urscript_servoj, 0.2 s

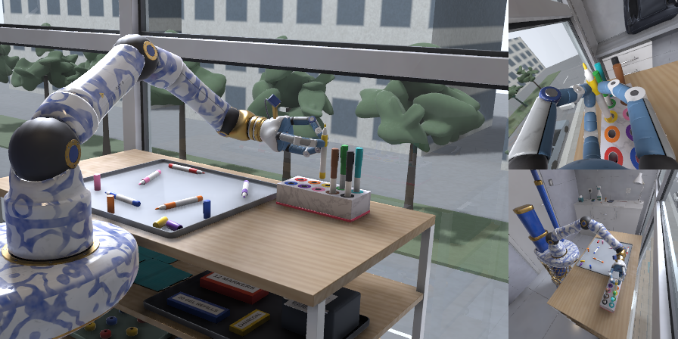R joints -31 62 -26 71 -68 74 -90, 686 -76 930, 28 -96 -9, -59 -10 -80, 7, tips 0 -11 143, 14 8 145, -6 -3 144. Torso joints 428. Base. Camera -383 -937 1222, 68 69 -25, 71 -70 2
servoj([-0.5385, 1.0760, -0.4495, 1.2433, -1.1794, 1.2879, -1.5629])
rq_move(243)
set_thumb([0.000, -0.011, 0.143])
set_index([0.014, 0.008, 0.145])
set_middle([-0.006, -0.003, 0.144])
set_torso([0.428])
set_base([0.000, 0.000, 0.0000])

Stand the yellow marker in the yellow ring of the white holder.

servoj([-0.5209, 1.0997, -0.4631, 1.2366, -1.2004, 1.2646, -1.5409])
rq_move(238)
set_thumb([0.000, 0.003, 0.135])
set_index([-0.012, -0.007, 0.127])
set_middle([0.019, -0.011, 0.124])
